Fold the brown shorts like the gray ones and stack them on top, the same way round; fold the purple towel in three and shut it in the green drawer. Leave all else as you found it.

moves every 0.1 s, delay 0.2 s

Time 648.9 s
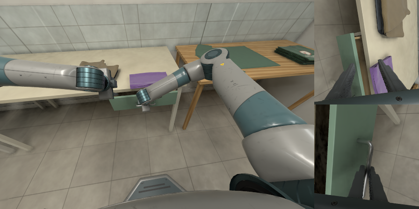C548 R479651381493585553512553416012e559553349 L440598369491571570491430570060e366533302 E492548

R501499490
R501499489
R502499489
R501499489
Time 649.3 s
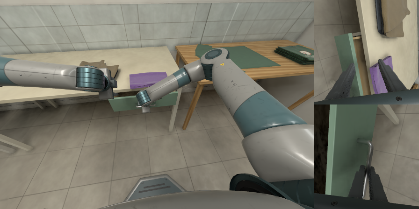C548 R480651379493585553512553416012e559553349 L440598369491571570491430570060e366533302 E492548

R501499489
R501499489
R501499489
R501499490
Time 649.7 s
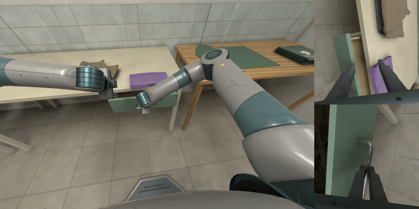C548 R480651376493585553512553416012e559553349 L440598369491571570491430570060e366533302 E492548

R501499490
R501499490
R501499489
R501499489
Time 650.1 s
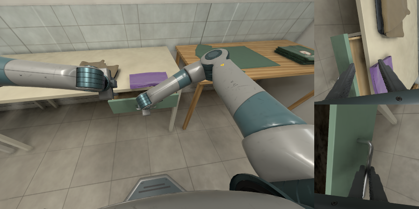C548 R480651374493585553512553416012e559553349 L440598369491571570491430570060e366533302 E492548

R501499489
R501499490
R501499489
R501499489
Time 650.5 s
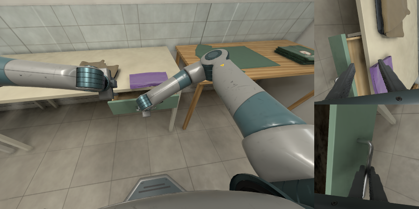C548 R481651371493585553512553416012e559554349 L440598369491571570491430570060e366533302 E492548

R501499489
R501499490
R501499490
R501499489
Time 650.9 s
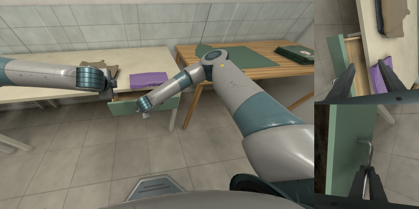C548 R481651369493585553512553416012e559554349 L440598369491571570491430570060e366533302 E492548

R501499489
R501499489
R501499490
R501499490
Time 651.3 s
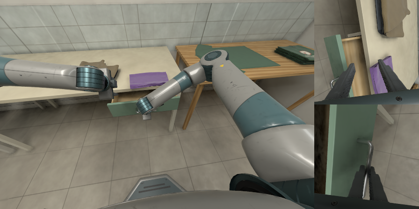C548 R481651366493585553512553416012e559555349 L440598369491571570491430570060e366533302 E492548

R501499490
R501499490
R501499489
R501499489
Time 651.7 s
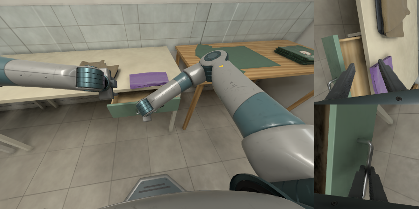C548 R482651364493585553512553416012e559555349 L440598369491571570491430570060e366533302 E492548

R501499489
R500499490
R500499490
R500499490
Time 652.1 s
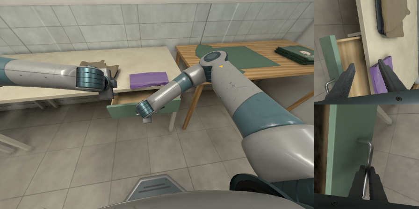C548 R482651361493585553512553416012e558555349 L440598369491571570491430570060e366533302 E492548

R500499489
R501499489
R501499489
R500499489
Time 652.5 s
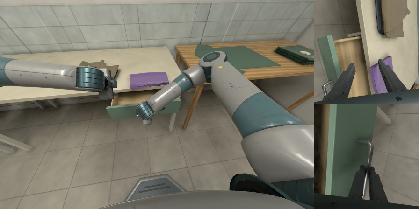C548 R482651358493585553512553416012e558556349 L440598369491571570491430570060e366533302 E492548

R500499489
R500499489
R500499489
R500499489
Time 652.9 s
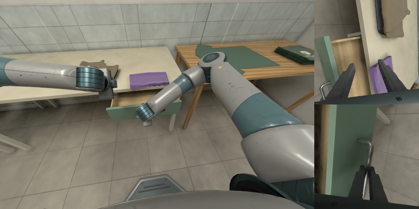C548 R483651356493585553512553416012e558556349 L440598369491571570491430570060e366533302 E492548

R500499489
R500499489
R500499489
R500499489
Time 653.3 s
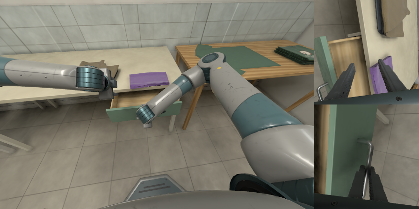C548 R483651354493585553512553416012e557557349 L440598369491571570491430570060e366533302 E492548

R500499489
R500499489
R500499489
R500499489
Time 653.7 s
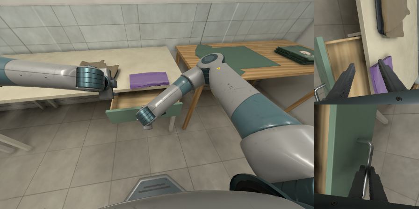C548 R483651351493585553512553416012e557558349 L440598369491571570491430570060e366533302 E492548

R500499489
R500499490
R500499490
R500499490
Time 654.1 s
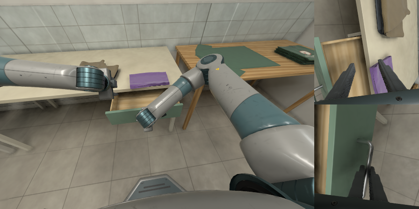C548 R484651348493585553512553416012e556558349 L440598369491571570491430570060e366533303 E492548

R500499489
R500499489
R500499489
R500499489
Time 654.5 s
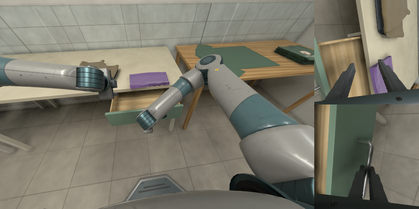C548 R484651346493585553512553416012e555559349 L440598369491571570491430570060e366533302 E492548

R500499489
R500499489
R500499489
R500499489
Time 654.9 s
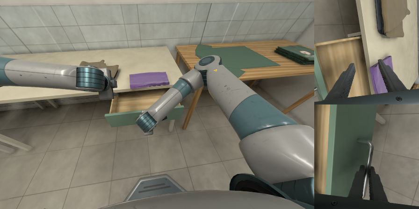C548 R484651344493585553512553416012e554560349 L440598369491571570491430570060e366533302 E492548

R500499489
R499499489
R499499489
R499499489
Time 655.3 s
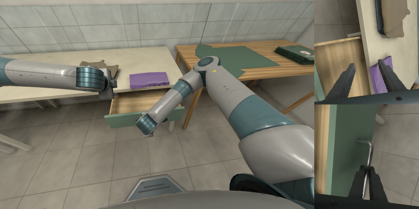C548 R485651341493585553512553416012e554561349 L440598369491571570491430570060e366533303 E492548

R499499489
R499499489
R499499489
R499499489
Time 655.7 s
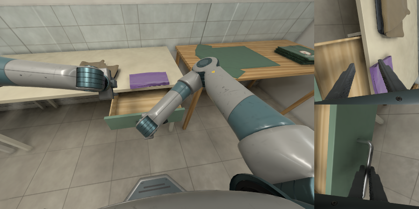C548 R485651339493585553512553416012e552562349 L440598369491571570491430570060e366533303 E492548

R499499489
R499499489
R499499489
R499499489
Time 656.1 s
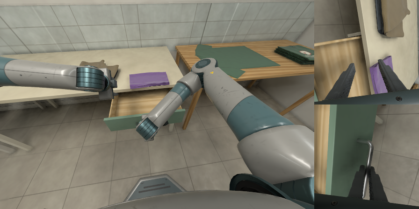C548 R485651336493585553512553416012e551562348 L440598369491571570491430570060e366533303 E492548

R499499489
R499499489
R499499489
R499499489
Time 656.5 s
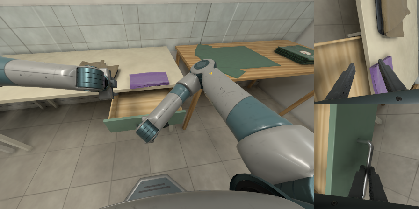C548 R486651334493585553512553416012e550563348 L440598369491571570491430570060e366533303 E492548

R499499489
R499499489
R499499489
R499499490
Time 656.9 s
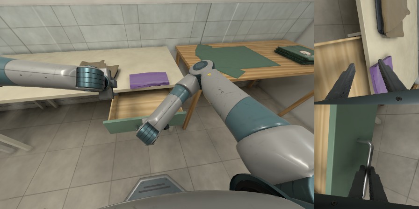C548 R486651331493585553512553416012e549564348 L440598369491571570491430570060e366533303 E492548

R499499490
R499499490
R499499489
R499499489
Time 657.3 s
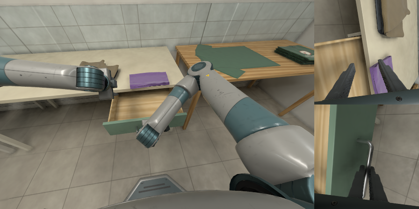C548 R486651329493585553512553416012e548565348 L440598369491571570491430570060e366533303 E492548

R499499489499499501500
R499499489
R499499489
R500499489
